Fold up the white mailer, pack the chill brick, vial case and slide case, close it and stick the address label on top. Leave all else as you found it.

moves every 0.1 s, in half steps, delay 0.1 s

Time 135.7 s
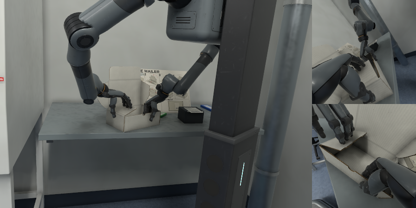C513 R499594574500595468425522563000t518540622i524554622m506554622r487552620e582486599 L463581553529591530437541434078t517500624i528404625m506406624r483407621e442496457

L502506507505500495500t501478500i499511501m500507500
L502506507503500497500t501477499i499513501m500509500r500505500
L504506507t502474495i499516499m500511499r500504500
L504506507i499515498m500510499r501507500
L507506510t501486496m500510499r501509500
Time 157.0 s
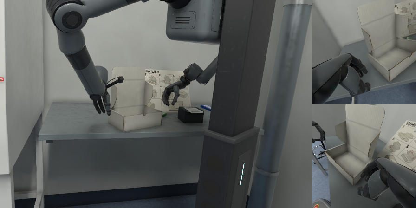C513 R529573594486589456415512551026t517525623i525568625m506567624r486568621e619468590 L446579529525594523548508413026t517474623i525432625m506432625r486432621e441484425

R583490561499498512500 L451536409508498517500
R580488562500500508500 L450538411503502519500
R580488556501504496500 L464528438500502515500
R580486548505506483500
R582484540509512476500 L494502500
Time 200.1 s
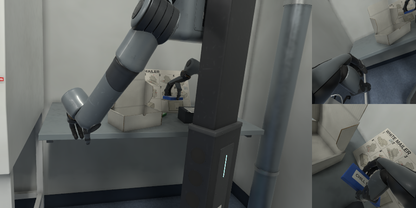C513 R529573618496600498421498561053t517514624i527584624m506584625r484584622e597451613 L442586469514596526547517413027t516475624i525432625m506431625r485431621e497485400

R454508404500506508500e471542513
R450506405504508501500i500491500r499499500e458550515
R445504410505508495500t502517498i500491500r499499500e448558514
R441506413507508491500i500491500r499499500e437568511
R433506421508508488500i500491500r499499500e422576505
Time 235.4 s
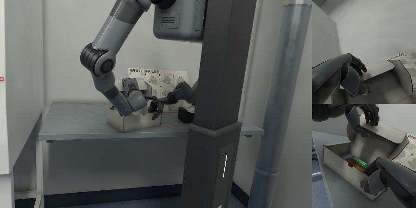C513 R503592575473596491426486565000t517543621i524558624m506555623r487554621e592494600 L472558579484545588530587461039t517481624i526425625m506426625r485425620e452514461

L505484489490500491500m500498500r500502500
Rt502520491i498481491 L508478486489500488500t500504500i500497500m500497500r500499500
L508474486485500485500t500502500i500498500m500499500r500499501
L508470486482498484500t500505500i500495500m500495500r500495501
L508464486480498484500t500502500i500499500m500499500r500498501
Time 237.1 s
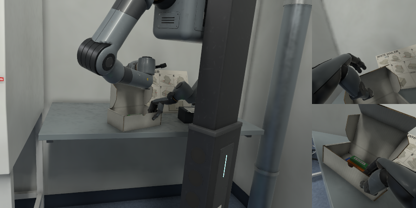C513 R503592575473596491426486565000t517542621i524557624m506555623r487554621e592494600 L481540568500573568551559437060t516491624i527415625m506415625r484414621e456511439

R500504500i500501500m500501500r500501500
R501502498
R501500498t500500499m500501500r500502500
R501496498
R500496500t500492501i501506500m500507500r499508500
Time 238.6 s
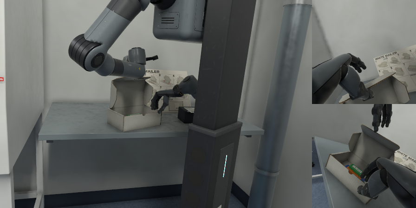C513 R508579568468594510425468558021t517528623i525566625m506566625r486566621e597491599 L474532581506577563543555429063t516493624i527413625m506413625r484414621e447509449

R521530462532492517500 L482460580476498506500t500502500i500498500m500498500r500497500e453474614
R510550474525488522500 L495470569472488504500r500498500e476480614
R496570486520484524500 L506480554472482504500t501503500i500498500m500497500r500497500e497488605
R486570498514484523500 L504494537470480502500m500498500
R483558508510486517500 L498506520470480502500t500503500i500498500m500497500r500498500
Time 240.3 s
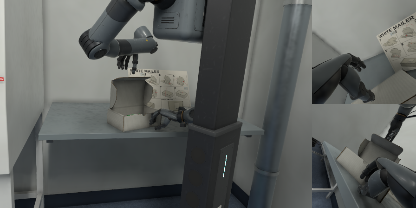C513 R506598564442577528431436534019t517529623i525565625m506565625r486565621e585510586 L466533595491599511562514423072t517498624i528409625m506409625r483409621e442503492

hold
hold
R498498499 L513518485497500497500
R498496501 L523536471493500494500e504510485
R498496501 L526546466492500492500e505512481
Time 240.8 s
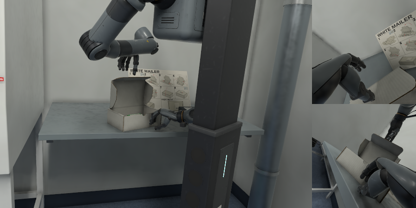C513 R506598564442577528431436534019t517529623i525565625m506565625r486564621e585510586 L469537592493599508562511423072t517498624i528409625m506409625r483409621e443504490

R496496501 L526546468490500491500
L526550468488500490500
Rr500501500 L523550471490500491500t500499500m500501500r500501500
L522554473491500493500t500498500
L520554474493500496500t500494500i500502500m500502500r500503500
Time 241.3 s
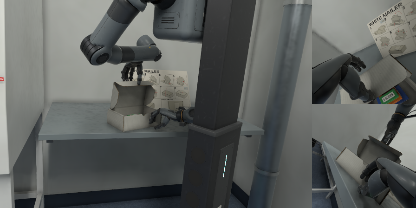C513 R505597564442577528431436534020t517529624i525565625m506565625r486564621e585509586 L475550584501600499563499422071t517497624i528409625m506409625r483409621e446508485

L519548478498500499500t501491500i500504500m500503500e507510483
Rr500502500 L516544482503500503500t501491500i500505500e505508483
L511536484507500506500t501490500i500506500m500505499e505508483
L510526488510500507500t500496500m500505500r500502500
L507520491512500510500r500501500
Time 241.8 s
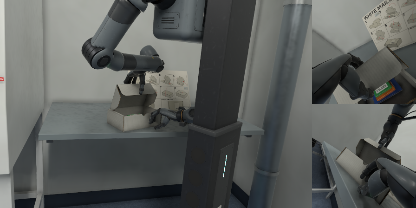C513 R505598564442577528431436534020t517529624i525565625m506565625r486564621e585510586 L479560579498600503563504422062t517491624i527412625m506412624r484412621e448510481

Rr500502500 L507520491512500510500i500504500r500501500
L507522490515500513500i500503500r500501500
L510524486518500516500
Rr500503501 L513528483524500519500t500495500i500504500m500504500
L514532481527500522500r500501500e513508485
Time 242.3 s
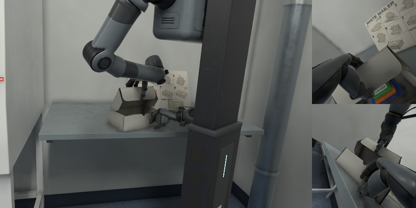C513 R505598564442577528431436534020t517529624i525565625m506565625r486564620e585510586 L481565577485597519561525424060t517491624i527414625m506414625r484413621e450513476

L510522488519500514500t500495500i500504500
L503510497
L498504501500500500500t500495500i500504500m500504500r500501500
hold
hold
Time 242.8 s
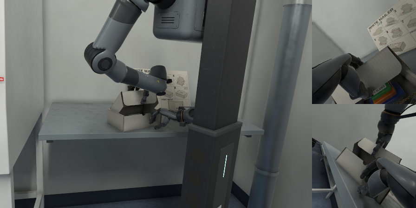C513 R505597564442576529431436534020t517529624i525565625m506565625r486565621e585509586 L482567575479594527559535427057t516490624i527416625m506416625r484414621e451513475

L500504500502500501500r500501500
L501506498501500502500
Rr500501501 L501506498501500502500
L501508498503498503500i500503500r500501500
L504516495509498507500i500503500
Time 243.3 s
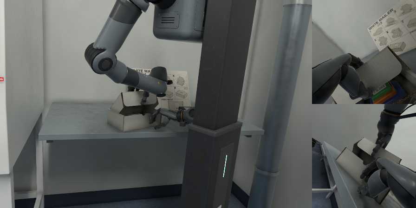C513 R505597564442576529431436534020t517529624i525565625m506565625r486565621e585509586 L483568575476593529558537428056t516489624i527416625m506416625r484415621e452514475

L507524491513500512500i500503500
Rr500501500 L507530490515500513500r500501500
L510532488514500510500
L510530488503500503500
L507528491495500496500i500502500r500501500
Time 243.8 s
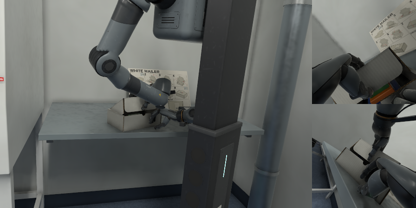C513 R505597564442576529431436534020t517529624i525565625m506565625r486565621e585509586 L485575572469587538555550432055t516489624i527417625m506417625r484416621e456516474

L503518497493500494500
hold
L498502501r500501500
Rr500500499
L498502501
L501504498499500498500r500501500
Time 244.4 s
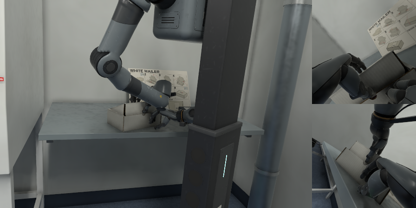C513 R505597564442576528431436534020t517529624i525565625m506565625r486565621e585509586 L486577571471589536556546431055t516489624i527417625m506417625r484417621e456516474

L503508497497500497500t500497500i500501500
L506510493495500496500t500499500m500501500e499500502
Rr500501501 L507510491493500494500t500501500i500499500m500500499r500499500e498500501
L508510492492500492500t500502500i500499500m500499500r500498500
L509508490488500490500t500501500m500501500
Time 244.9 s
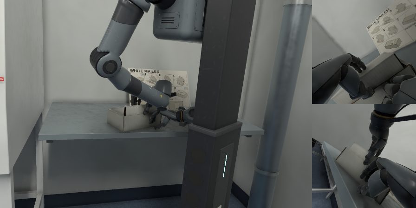C513 R505597564442576528431436534020t517529624i525565625m506565625r486565621e585509586 L487579569475591532558541429058t516489624i527415625m506413625r484417621e456516473

L510508488486500490500t500502500m500501500r500498500
L510510488483500487500t500504500i500497500m500499500r500496500
L510514486480500484500t500506500i501494500m500497500r499494500
L510518486480500482500m500497500
L507522491485500487500t501504500
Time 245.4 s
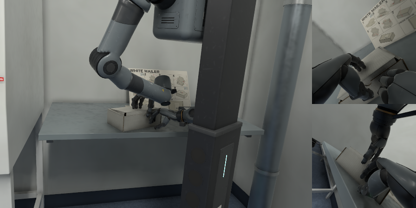C513 R505597564442576529431436534020t517529624i525565625m506565625r486565621e585509586 L491582565486598517561522424071t516495624i528409625m506405625r484411621e457517471

R499500502 L503520497i500501500m500504500
L501514498497500497500i500501500m500506500r500499500
Lm500507500
Lm500508500
Lm500509500
R504498501 Lm500510500
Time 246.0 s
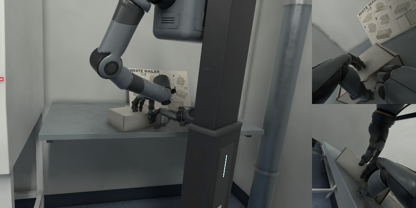C513 R505597564442576529431436534020t517529624i525565625m506565625r486564621e585509586 L491584565489598514562518423073t517497624i528410625m506405624r484410621e457517471

R537488496 L501506498m500510500
R567480490500502500500 Lm500511500
R569488497506512500500
R554500509511524497500t500499500i500501500m500501500 Lm500511500
R545504519514532496500 Lm500510501
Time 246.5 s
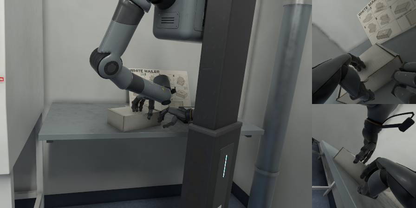C513 R519595565446576536434435537020t517529624i525565625m506565625r486565621e593507584 L491584565489598514562518423071t517497624i528410625m506409624r484410621e457517471

R545502523515534498500r500501500e518512466
R551500527513534497500
R557498535511534497500t500499500i500502500m500501500r500502500
R560498546506534500500
R561498555501534502500t500498500m500502500
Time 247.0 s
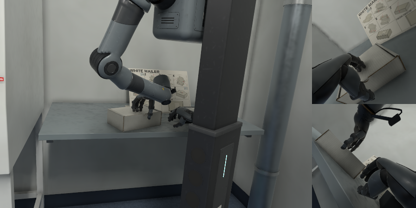C513 R534595574463572558446432549023t517527624i525567625m506566625r486567621e599509577 L491584565489598515562519423070t517497624i528410625m506410625r484410621e457517471

R570492553502534507500r500501500
R579484545503534511500
R584476534506532514500 Lm500507500
R586470528508532515500e542482470
R585466522510530517500e550478454
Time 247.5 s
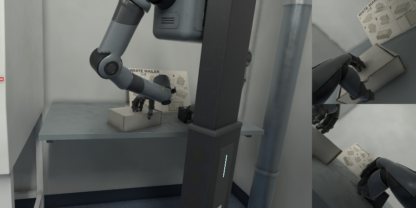C513 R556590585475566570470426560025t517526624i525567625m506568625r486568621e609504572 L491584565488598515562519423070t517497624i528410625m506410624r484410621e457517471

R581468521508528515500e551476446
R553480513506518510500e531484463
Lm500506501
hold
R498500501
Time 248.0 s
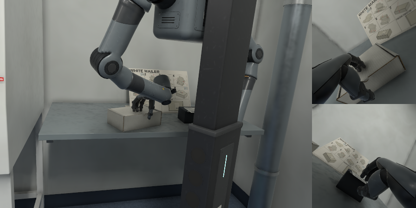C513 R567585588479562576484421560025t517526624i525567625m506568625r486568621e616501564 L491584565489598515562519423070t517497624i528410625m506410625r484410621e457517471

R499500504
R496500513 Lm500505500
R490500526
R490500535
R490500535 Lm500505500
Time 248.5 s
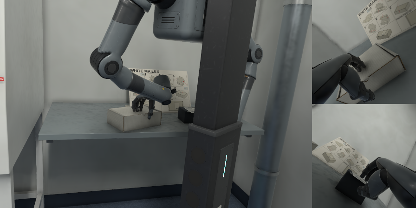C513 R566585593480562576484421560025t517526624i525567625m506568625r486568621e615500567 L491584565488598515562519423070t517497624i528410625m506410624r484410621e457517471

R489500532
R489500530
R495500519
hold
Lm500504501
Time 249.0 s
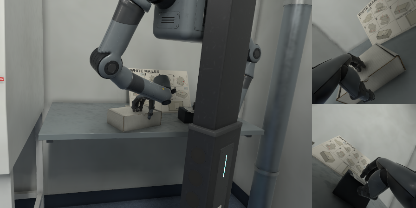C513 R564585599480562576484421560025t517526624i525567625m506568625r486568621e615499569 L491584565489598514562518423070t517497624i528410625m506410624r484410621e457517471

Rt500503500i500497500m500497500r500497500
Rt500504499i500496499m500499499
Rt500502500i500498500m500498500
Rt500501500m500499500
Ri500497500m500498500r500497500
Ri500498499m500499500r500497500
Rt500506499i500495499m500498500
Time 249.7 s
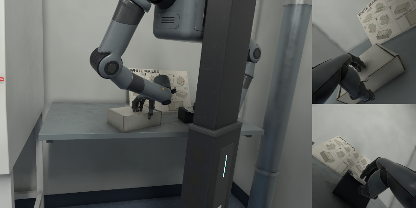C513 R564585599480562576484421560019t517529623i525563625m506565624r486563621e615499569 L491584565489598514562518424070t517497624i528410625m506410625r484410621e457517471

Rt500503500i500499500m500497500
Rt500504499i500497500m500499500r500499500
Rt500499500i500501500m500498500
Rt500502500i500499500m500499500r500496500
Rt500506499i500497499m500498499 Lm500504501
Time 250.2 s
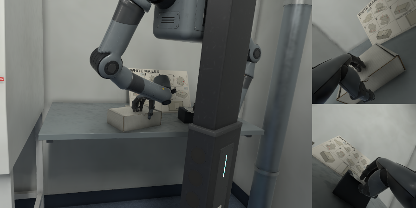C513 R564585598480562576484421560013t517532623i525561624m506562624r486561621e615499569 L491584565489598514562518424070t517497624i528410625m506410625r484410621e457517471

Rt500502501i500498500m500496500
Rt500501500m500499500
Rt501505498i500497499m500497499
Rt500501500i500501500m500500501
Rt500505499i500498500m500498500
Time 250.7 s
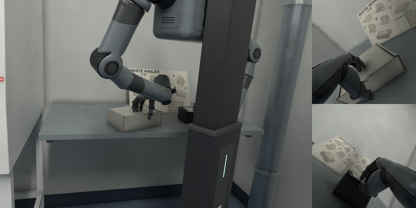C513 R564585598480562576484421560004t517538622i524558624m506559624r486558621e615499569 L491584565489598514562519424070t517497624i528410625m506410625r484410621e457517471

Rt501509497i500495498m500497499r500496500 Lm500503500
Rt501512496i499493498m500496498
hold
R499500502i499494498m500496498r500497499
R499492502r500496498
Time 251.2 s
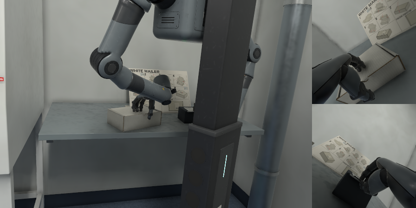C513 R564584599480561576484421559000t517541621i524557624m506558624r487556622e615499569 L491584565489598514562518423071t517497624i528410625m506409624r484410621e457517471

R499480504
R498474506i500494498m500497499 Lm500504501
R498472508r500498499
R497468510
R497462512i500494498
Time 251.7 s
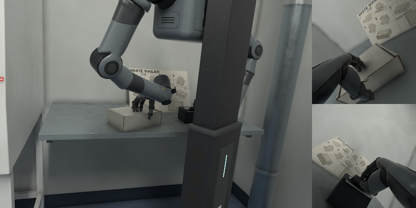C513 R564578600480562576484421560000t517543621i524556623m506556623r487553620e618494572 L491584565489598514562518424070t517497624i528410625m506410624r484410621e457517471

R497458512
R497454512
R497446512
R495444509
R496464507
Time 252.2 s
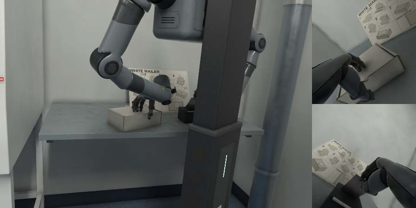C513 R563564603480562576484422560000t517543621i524555623m506557623r487553620e622484577 L491584565489598514562518424070t517497624i528410625m506410624r484410621e457517471

R499488504
hold
hold
R458492488500486500500 L498484499e491498502
R416484474498472499500 L498460499e485494500
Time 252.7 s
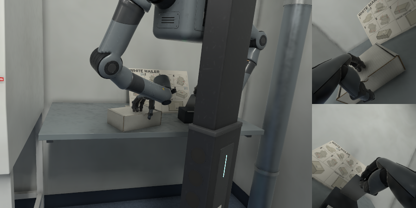C513 R562563603479562576483421560000t517543621i524555623m506557623r487553620e623483578 L491584565489598514562518423070t517497624i528410625m506410625r484410621e457517471

R399482469494470498500 L498442501m500499500e484492498
R399488467494472500500 L493446494
R399496467495476503500e471530515 L476474466m500497499
R399502467495480505500 L456504436
R397504469498480508500 L444520420m500499500e458468428
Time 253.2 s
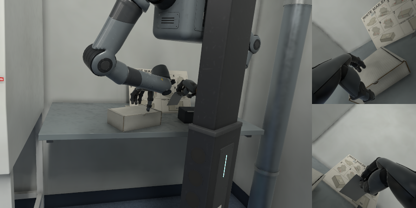C513 R532560594460565565469424557000t517543621i524555623m506557623r487553620e616490582 L486574558489599513562517423070t517497624i528410625m506410624r484410621e450513463

R397502469502476509500 L442520417e460460428
R398500471504476507500 L444520420e463458431
R400498472505480504500 L444522420e467454433
R399498469504486499500 L444520420e472452436
R397498467505494497500 L444518420e476448439
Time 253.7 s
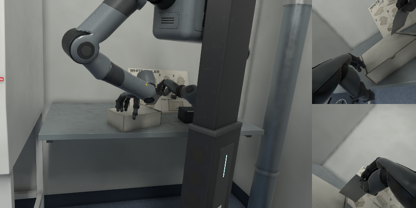C513 R503560586446561559463421548000t517543621i524555623m506557623r487553620e603502582 L471579536489599513562517423070t517497624i528410625m506410625r484410621e440501445

R396500464504502495500 L444520418e480446445
R402500464502506492500 L444522418e484446448
R441500475 L444522420e486446453
R480500490 L446518427e491450460
R502500501 L469510454e496470478
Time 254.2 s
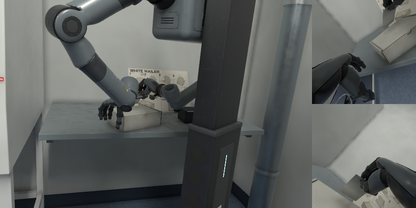C513 R484560579450561561461421547000t517543621i524555623m506557623r487553620e590513576 L457584516490599514562517423070t517497624i528410625m506410625r484410621e436489433

L492504485
hold
L499500502
hold
hold
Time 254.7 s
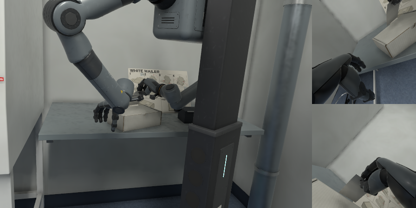C513 R484560580450562561461421548000t517543621i524555623m506557623r487553620e590513576 L454585513490599513562517423070t517497624i528410625m506410625r484410621e435485430

R510524493500502500500
R518546486
R518550482
R513544485
R510538486
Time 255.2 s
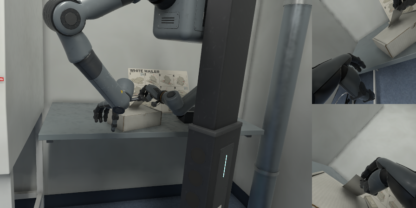C513 R488570577450561561461421548000t517543621i524555623m506557623r487553620e589516572 L454585513489599513562517423070t517497624i528410625m506410625r484410621e435485430

R510536488
R509534490
R506530493t500505499m500498500
R501518498495500495500t500503499i500495498
R497504503490500491500t500502500i500497499m500499500
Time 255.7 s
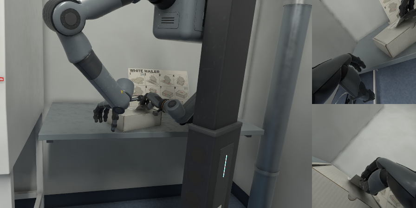C513 R489578574451563561460422549000t517543621i524555623m506557624r487553620e586517569 L454585513490599513562517423070t517497624i528410625m506410625r484410621e435485430

R494498507488500490500t500501500i500499500
R494496507490500493500i500500501m500500499
R496496507490500493500t500500499i500501500m500501499r500501500
R496496505490500491500t501502499i500499499m500499499r500499500
R496496505492500492500t500501499i500500499m500499500r500501500
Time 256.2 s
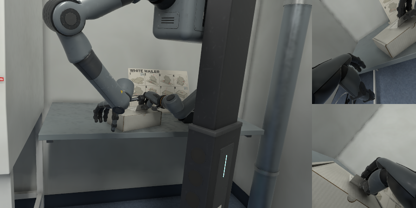C513 R488578576456571554455430556000t517542622i524556624m506558624r487554620e589516571 L454585512490599513562517423070t517497624i528410625m506410625r484410621e435485430

R496496507491500493500t500498500i500502500m500502500r500502500
R493496509486500490500t500489500i501509500m500509500r499512500
R493498509482500484500t500492501i500505500m500505500r499507501
R493498509478500481500t500486502i501508501m500507501r499510501e509492513
R493500510475500478500t500488502i500504501m500503501
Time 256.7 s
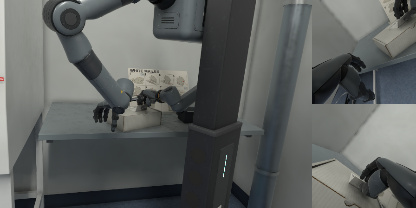C513 R487577577466584542448445565013t517534622i525563624m506564624r486563621e592514573 L454585513490599513562517423070t517497624i528410625m506410625r484410621e435485430

R491502510472500475500t500480502i501509501m500508501r499510500
R491506510470500475500t500485501i500503500m500503500r500503500
R490508512472500475500t501484500i501506500m500506500r499506500
R490506512472500475500i500503500m500503500r500502500
R493506510471500477500t500494500i500504500m500504500r500504500e484498518
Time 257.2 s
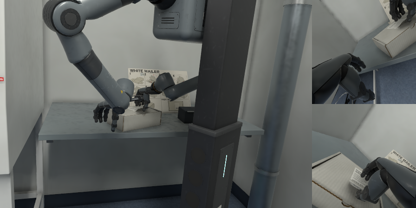C513 R486579579487598517439478576043t517512623i526572625m506572625r485572621e592514574 L454585513490599513562517423070t517497624i528410625m506410625r484410621e435485430

R494504507471500477500i500503500m500503500r500503500
R496504505472500475500t500500501
R496504505474500476500t500503500
R497504503483500485500t500504500
Rt500506500
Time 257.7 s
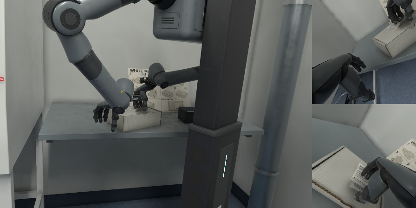C513 R485581580506600494437509577047t517511623i526574625m506575625r485575621e586514579 L454585512490599513562517423070t517497624i528410625m506410625r484410621e435485430

R500500500t500506500
Rt500507500
Rt500507500
Rt500503500i500503500m500503500r500503500
R501504498t500502500
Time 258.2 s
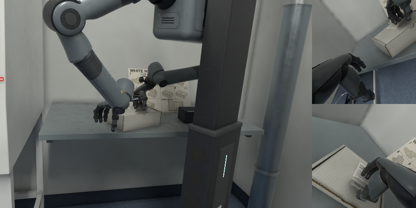C513 R485580579506600493438509578041t517517623i526575625m506575625r485575621e586514579 L454585512489599513562517423070t517497624i528410625m506410625r484410621e435485430

R503504497t500499500i500503500m500503500r500503500
R504504495t500497500i500504500m500504500r500504500
R505502495i500502500m500502500r500502500
R506502493t500492500i501506500m500505500r500505500
R506506493t500495500i500503500m500502500r500501500
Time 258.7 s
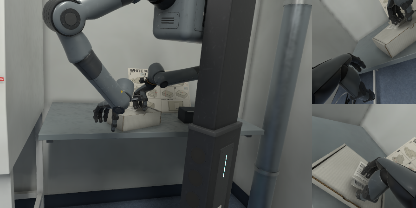C513 R486581578505600494438508578047t517516623i526579625m506580624r484580621e587514578 L454585513490599513562517423070t517497624i528410625m506410625r484410621e435485430

R504508493t500488500i501509500m500508500r499506500
R504508493t500497500i500504500m500503500r500501500
R506506493t500495500i501510500m500508500r500505500
R504506495t500496500i501511500m500509500r500505500
R503506497i501510500m500509500
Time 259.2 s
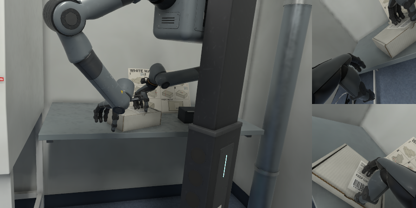C513 R487581577505600494438508578064t517507624i527587625m506588624r484586621e588514577 L454585512489599513562517423070t517497624i528410625m506410625r484410621e435485430

Ri501509500
hold
Rm500503501
R497500503500500500500t500498500i500505499m500504501r500503500
R494490507i500504499
R488484513500500500500i500498500
